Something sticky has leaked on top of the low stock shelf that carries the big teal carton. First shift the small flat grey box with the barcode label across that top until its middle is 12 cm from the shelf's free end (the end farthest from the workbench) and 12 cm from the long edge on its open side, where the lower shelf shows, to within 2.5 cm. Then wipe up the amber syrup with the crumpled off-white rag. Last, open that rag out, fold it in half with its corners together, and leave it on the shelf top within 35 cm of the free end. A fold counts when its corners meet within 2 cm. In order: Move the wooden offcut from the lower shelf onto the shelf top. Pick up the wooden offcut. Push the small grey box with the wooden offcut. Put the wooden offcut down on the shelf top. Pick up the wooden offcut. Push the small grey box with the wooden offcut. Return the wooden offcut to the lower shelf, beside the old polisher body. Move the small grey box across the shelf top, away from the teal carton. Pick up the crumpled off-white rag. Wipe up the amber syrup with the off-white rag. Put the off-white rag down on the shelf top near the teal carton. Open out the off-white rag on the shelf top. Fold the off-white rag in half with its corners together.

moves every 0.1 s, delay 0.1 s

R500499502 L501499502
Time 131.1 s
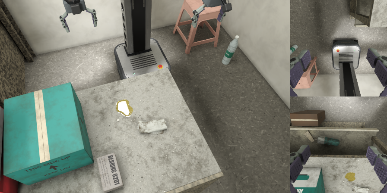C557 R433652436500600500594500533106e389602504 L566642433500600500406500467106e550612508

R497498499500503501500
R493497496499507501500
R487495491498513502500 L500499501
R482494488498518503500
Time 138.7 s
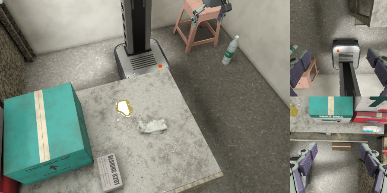C557 R380595393515589458406500466084e388578490 L566643433500600500406500467106e550612508

R501514503e502518498 L500513501e501514498
R501517502e502521498 L500517501e501517498
R501521502e501524498 L500521501e500520499
R501524503e501525499 L501524502e500523499
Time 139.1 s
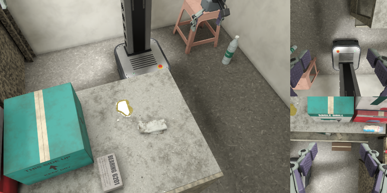C557 R380601393515589457406500466084e388583490 L566648433500600500406500467106e550617508

R501527503e499526501 L501527502e500524500
R501528503e499525502 L501528502e501524500
R501525503e500525500 L500526502e500523500
R501523503e501525499 L500523501e500522499
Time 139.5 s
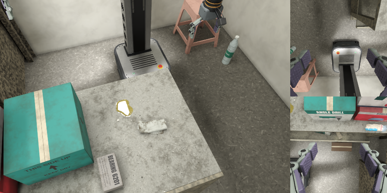C557 R380611393515589457406500466084e387591491 L566658433500600500406500467106e550626509

R501521503e502526498 L500522501e500522498
R500522503e502526498 L501523501e501523498
R501523503e502527498 L501524502e501524499
R501524502e501527498 L501524502e501524499
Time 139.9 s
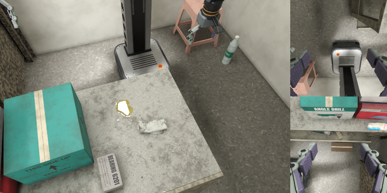C557 R380619393515589457406500466084e387600491 L566667433500600500406500467106e550634509

R501523502e501526498 L500523502e500523499
R501522502e502525498 L500522501e500522499
R501522503e501525498 L500522501e500522499
R501522503e501526498 L501522501e501522498
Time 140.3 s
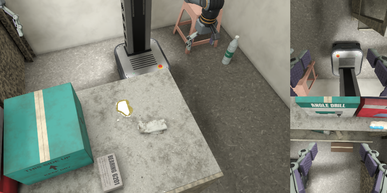C557 R380628393515589457406500466084e387608491 L566675433500600500406500467106e550643509

R500522503e502526498 L501522501e501523498
R500522502e502527497 L501522502e501523499
R501522502e502526498 L500522502e500523499
R501523502e501525499 L500523502e500523499
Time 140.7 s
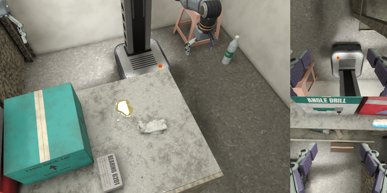C557 R380637393515589457406500466084e387617491 L566684433500600500406500467106e550652509

R501523503e501525499 L500523501e500522499
R501523503e501526499 L501523501e501523499
R501522503e501527498 L501523501e501523498
R501522502e502527498 L501523501e501524499
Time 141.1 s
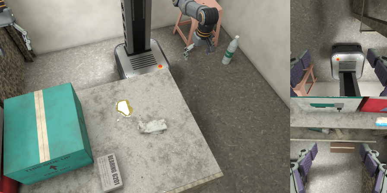C557 R380645393515589457406500466084e387625491 L566692433500600500406500467106e550660509

R501522502e502527498 L500523501e500523499
R501523502e502526498 L500523501e500523499
R501523502e501526499 L500523501e500523499
R501523502e501526499 L501523501e501523499
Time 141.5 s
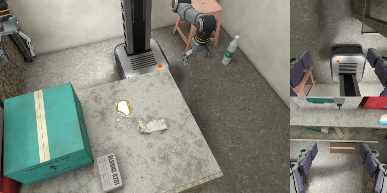C557 R380654393515589457406500466084e387634491 L566701433500600500406500467106e550669508

R501522502e501526498 L501522502e501523499
R501523502e501525499 L501523502e501523499
R501521502e501525498 L500521501e500522499
R500523503e501525499 L500523501e500522499
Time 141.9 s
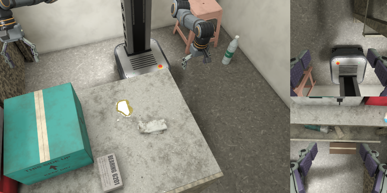C557 R380662393515589457406500466084e387643491 L566709433500600500406500467106e550677509

R500521503e501526498 L500522501e500523499
R500524502e501526499 L501525501e500524499
R501522502e501526498 L501523501e501523499
R501523502e501526498 L501522501e501523499
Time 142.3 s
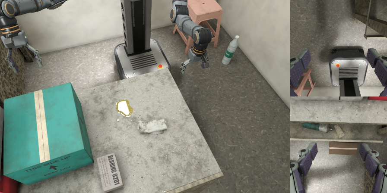C557 R380671394515589457406500466084e387651491 L566718433500600500406500467106e550686508

R501523502e501526499 L500522501e500524499
R501523502e501526499 L500523501e500524499
R501523502e501526499 L500524501e500524499
R501523502e501526499 L500524501e500524499
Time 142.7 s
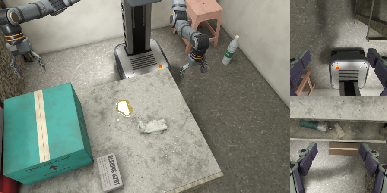C557 R380679394515589457406500466084e387660491 L566726433500600500406500467106e550694508

R500523502e501526498 L500523501e500524499
R500523502e501526499 L500523501e500524499
R501522502e502526498 L501522501e501523499
R501520502e502526497 L501520501e501523499
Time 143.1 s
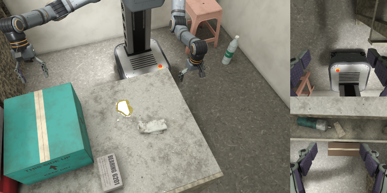C557 R380688394515589457406500466084e387668491 L566735433500600500406500467106e550703508

R501516502e504526495 L501517501e501522498
R501513502e503521495 L500513501e500517498
R501508502e503515497 L500509501e500511498
R501504501e501508498
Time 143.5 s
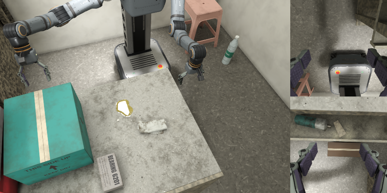C557 R380694394515589457406500466084e388677490 L566741433500600500406500467106e550711508

Re501504499
hold
hold
hold
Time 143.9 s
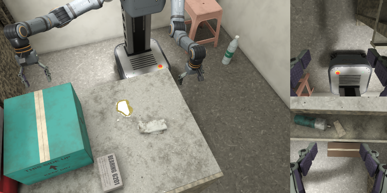C557 R380695394515589457406500466084e388678490 L566742433500600500406500467106e550712508

R501501502 L500501501
R501504502e501506499 L500504501e500505499
R500509502e501512499 L500509501e500510499
R500514502e501518499 L500515501e500516499
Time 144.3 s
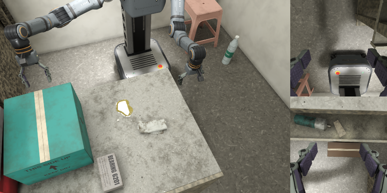C557 R380696394515589457406500466084e388678490 L566743433500600500406500467106e550712508

R500519502e501522499 L501520501e501520499
R501524502e500525500 L501524501e501523500
R501529502e499526502 L501529501e500526501
R501530501e498526503 L500530501e500526501
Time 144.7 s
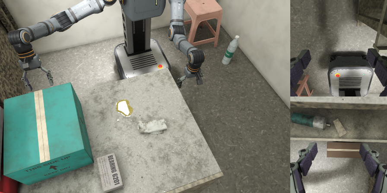C557 R380704394515589457406500466084e388685490 L566751433500600500406500467106e550719508

R500526502e500525501 L500526501e500524500
R500522502e501525499 L500523501e500523499
R500522502e501525499 L500522501e500523499
R501522502e501525499 L500523501e500523499
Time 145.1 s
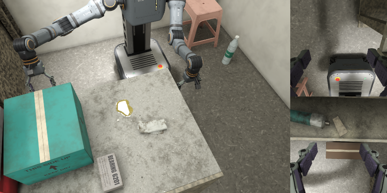C557 R380713394515589457406500466084e387694491 L566760433500600500406500467106e550728508

R501522501e501525499 L500522501e500523499
R501521502e501525498 L501521501e501523499
R501523502e501526499 L501523501e501524499
R501525502e501527500 L500525501e501525499
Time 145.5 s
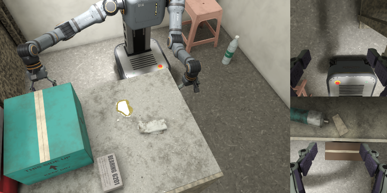C557 R380722394515589457406500466084e387702491 L566769433500600500406500467106e550737508

R500524501e501527499 L500525501e500525499
R500523501e501526498 L500524501e500524499
R500521501e501525498 L500522501e500523499
R501522502e501525499 L500522501e500523499
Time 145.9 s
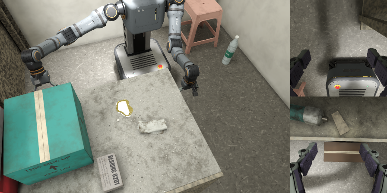C557 R380731394515589457406500466084e387711491 L566778433500600500406500467106e550746508

R501523502e501525499 L500523500e500523499
R501523502e501526499 L501523500e501524499
R500523501e501526499 L501524500e501524499
R500523501e501526499 L501523501e500524500
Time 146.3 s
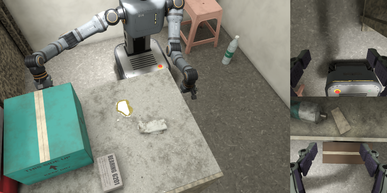C557 R380739394515589457406500466084e387720491 L566786433500600500406500467106e550754508

R500523501e501525499 L500523501e500524500
R501522501e501525499 L500522501e500523500
R501521502e501525499 L500522501e500523499
R501522502e501525499 L500523501e500524499
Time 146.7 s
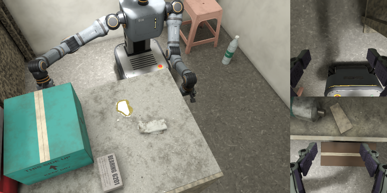C557 R380748394515589457406500466084e387728491 L566795433500600500406500467106e550763508

R501522502e501526499 L500523500e500524499
R500523501e501526499 L500523500e500524499
R500522501e501526498 L500522500e500523499
R500519501e503526496 L500519501e500523499
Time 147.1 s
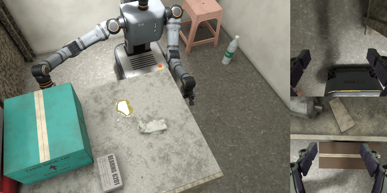C557 R380756394515589457406500466084e387737491 L566804433500600500406500467106e550771508

R501513501e503522496 L500513501e500519498
R501507501e502514497 L500507501e501512498
hold
hold
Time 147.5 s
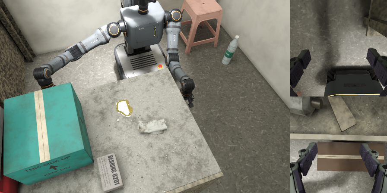C557 R380761394515589457406500466084e388744490 L566808433500600500406500467106e550778508

hold
R499500498498497498497
R498501494495494496495
R497502489491491493500
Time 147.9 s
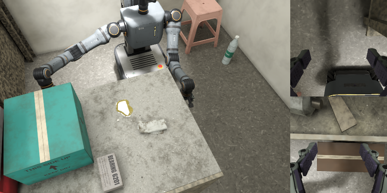C557 R380761393517589457406501465084e388745490 L566808433500600500406500467106e550778508

R497503487489489492500
R496503485486488491497
R497504484485488491500
R496504484484489492500
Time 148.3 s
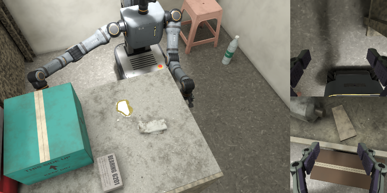C557 R378763388532579449413504452076e389745488 L566808433500600500406500467106e550778508

R497504485484490493500
R497503487485493495500
R498502489487495496500
R499501494492497498500
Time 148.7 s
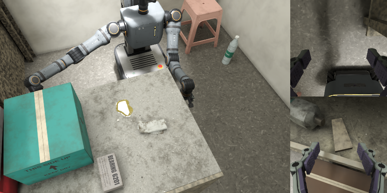C557 R377765383545565440419502441076e391746486 L566808433500600500406500467106e550778508

R500499498496499499500
hold
hold
R500499501
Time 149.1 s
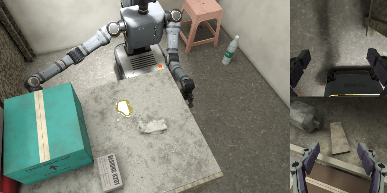C557 R377765381547562437420500440076e392746485 L566808433500600500406500467106e550778508

hold
hold
hold
hold
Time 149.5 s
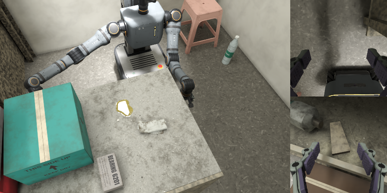C557 R377765381547562437420500440076e392746485 L566808433500600500406500467106e550778508

R501498500
hold
R501498500
hold
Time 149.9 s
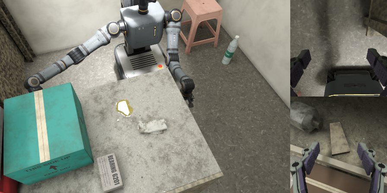C557 R377765381547562437420500440076e392746485 L566808433500600500406500467106e550778508

hold
R503503497
R505508493500500500496
R508515489
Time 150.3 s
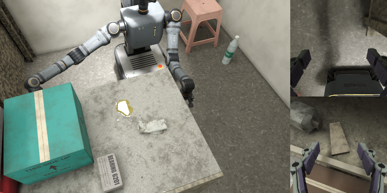C557 R377766380547562437420500440076e392746484 L566808433500600500406500467106e550778508

R509518487500501500496
R509519488
R508517490
R505515493
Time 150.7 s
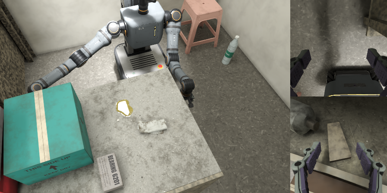C557 R380772376547562437420500440072e397747480 L566808433500600500406500467106e550778508

R504513495
R503510497500500500497
R503508499
hold
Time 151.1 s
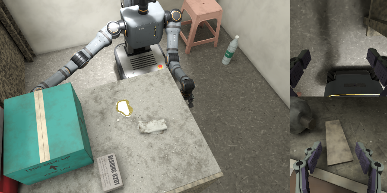C557 R381778373547562437420500440069e399748477 L566808433500600500406500467106e550778508

hold
hold
R500499501499500501460
R500499501499500501460
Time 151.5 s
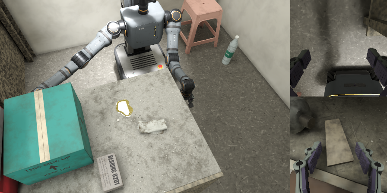C557 R382778373547562437420500440067e400748477 L566808433500600500406500467106e550778508

R500499501500500500460
R501498502500500500460
R501498502500500500490
R501498502500500500490
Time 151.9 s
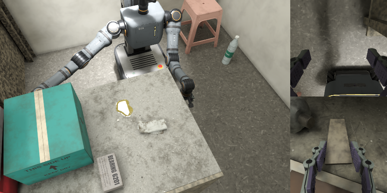C557 R382779373547562437420500440047e400747477 L566808433500600500406500467106e550778508

R501498501500500500490
R501498501
hold
hold
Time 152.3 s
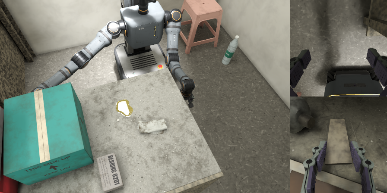C557 R381779373547562437420500440047e400748477 L566808433500600500406500467106e550778508

hold
hold
R501497502
R501494502
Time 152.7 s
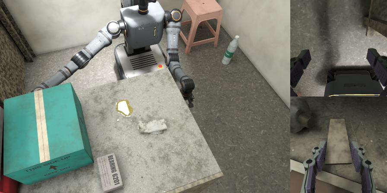C557 R381779373547562437420500440047e400748477 L566808433500600500406500467106e550778508

R502492503
R502491503
R502492503
R501492503
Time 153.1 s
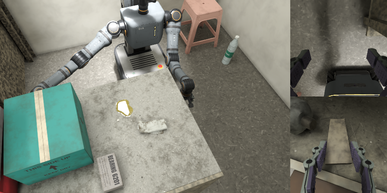C557 R382777374547562437420500440047e399748478 L566808433500600500406500467106e550778508

R501493503
hold
hold
hold
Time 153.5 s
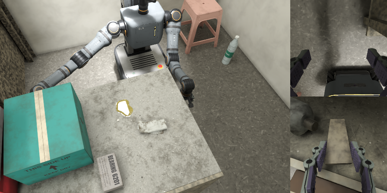C557 R382775374547562437420500440047e398748479 L566808433500600500406500467106e550778508

R497487505501504501500
R495475510504507503500
R497464519509508505500
R503464526513508507500
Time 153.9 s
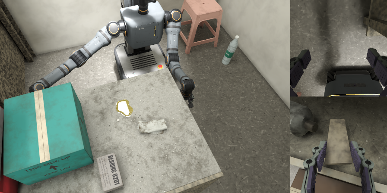C557 R380770376542565436417500445047e395749482 L566808433500600500406500467106e550778508

R505472531516506508500
R504482534518506509500
R501489535519505509500
R498492534518506509500
